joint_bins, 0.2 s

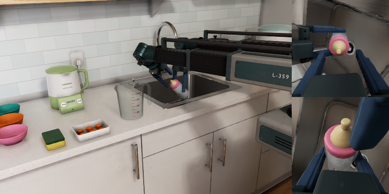R joints -19 181 181 7 -89 -83, 769 102 938, -2 12 -99, 98 21 0, 54. L joints 15 142 148 46 -92 -169, 756 177 1008, 15 -70 -70, -37 62 -70, 62. Torso joints 686. Camera -271 901 1386, 81 -46 -35, -51 -86 -4

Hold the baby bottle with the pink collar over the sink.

128 128 128 129 128 128 151 128 128 128 127 128 127 198 128
